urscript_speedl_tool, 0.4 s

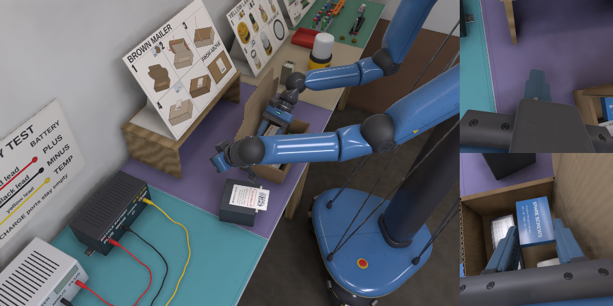R 130 929 879, -45 71 -54, -83 -10 55, 48. L -41 864 733, -45 75 49, 73 0 68, 0. Base. Camera 1012, 0 75 66, 100 -1 0

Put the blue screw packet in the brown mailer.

speedl(in_tool([-0.077, 0.006, 0.081, 0.01, 0.00, 0.00]), a=5) # right
rq_move(86) # right
speedl(in_tool([0.000, 0.000, 0.000, 0.00, 0.00, 0.00]), a=5) # left
rq_move(254) # left
set_base([0.000, 0.000, 0.000])
